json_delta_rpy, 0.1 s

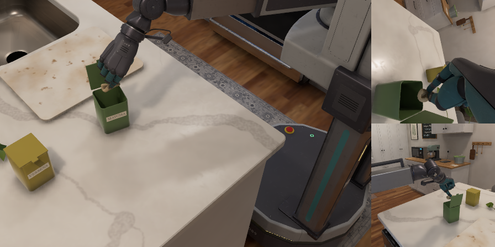R 295 746 169, 37 26 -89, -54 84 3, 0, tips 11 42 122, 20 52 120, 6 33 70, -8 29 64, -17 31 56. Camera -459 1223 991, 47 -47 -75, -70 -72 2

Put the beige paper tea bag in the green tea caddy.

{"arm": {"position": {"x": 0.7, "y": 1.0, "z": -0.2}, "rotation": {"roll": -0.1, "pitch": 0.0, "yaw": -0.2}}}
